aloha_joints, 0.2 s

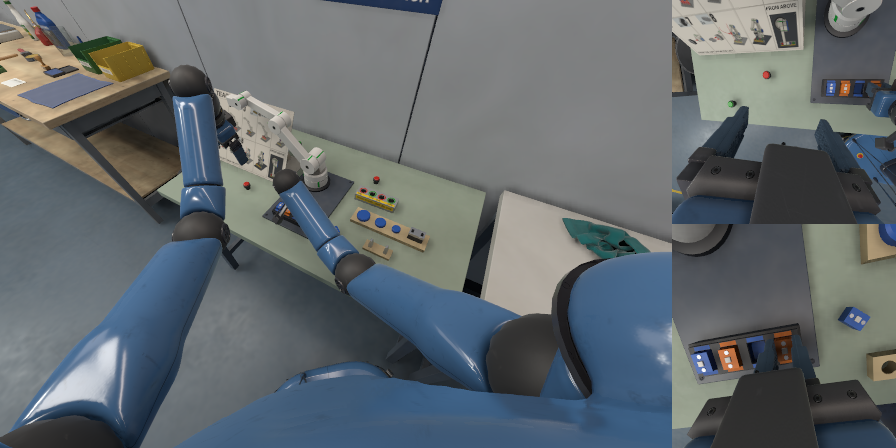R joints -25 42 63 -15 -97 62, 658 -12 835, 21 -18 -96, -64 -76 0, 23. L joints -3 62 67 0 -110 -49, 760 182 1074, 33 -2 -94, -74 -62 -25, 94. Torso joints 590. Base. Camera 103 -14 1507, 59 -11 -80, -19 -98 0
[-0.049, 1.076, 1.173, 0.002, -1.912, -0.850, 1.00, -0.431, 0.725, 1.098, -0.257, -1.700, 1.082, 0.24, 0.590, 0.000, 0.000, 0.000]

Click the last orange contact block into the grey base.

[-0.048, 1.079, 1.163, 0.003, -1.907, -0.850, 1.00, -0.432, 0.724, 1.089, -0.257, -1.691, 1.085, 0.40, 0.589, 0.000, 0.000, 0.000]
